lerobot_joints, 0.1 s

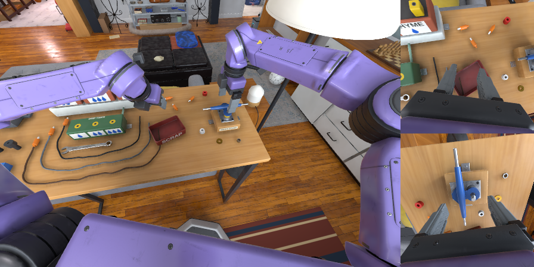R joints 117 10 68 67 90 100 84, 586 6 119, 2 2 -100, -90 -44 -2, 85. L joints 133 66 65 129 57 92 34, 499 253 144, 50 0 -86, 0 -100 0, 45. Torso joints 735. Base. Head 10 54. Camera 142 43 514, 57 8 -82, 17 -99 2
{"right_j1.pos": 116.5, "right_j2.pos": 9.7, "right_j3.pos": 67.9, "right_j4.pos": 66.9, "right_j5.pos": 89.9, "right_j6.pos": 99.9, "right_j7.pos": 84.4, "right_grip.pos": 91, "left_j1.pos": 132.8, "left_j2.pos": 65.8, "left_j3.pos": 65.5, "left_j4.pos": 128.6, "left_j5.pos": 57.0, "left_j6.pos": 92.4, "left_j7.pos": 34.5, "left_grip.pos": 48, "t1.pos": 734.9, "forward.pos": 0.0, "left.pos": 0.0, "turn_left.pos": 0.0, "pan.pos": 9.5, "tilt.pos": 53.9}

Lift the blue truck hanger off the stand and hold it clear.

{"right_j1.pos": 113.9, "right_j2.pos": 8.9, "right_j3.pos": 66.5, "right_j4.pos": 64.8, "right_j5.pos": 89.4, "right_j6.pos": 99.4, "right_j7.pos": 88.6, "right_grip.pos": 91, "left_j1.pos": 132.7, "left_j2.pos": 65.7, "left_j3.pos": 65.5, "left_j4.pos": 128.6, "left_j5.pos": 57.1, "left_j6.pos": 92.4, "left_j7.pos": 34.5, "left_grip.pos": 48, "t1.pos": 734.9, "forward.pos": 0.0, "left.pos": 0.0, "turn_left.pos": 0.0, "pan.pos": 9.5, "tilt.pos": 53.9}
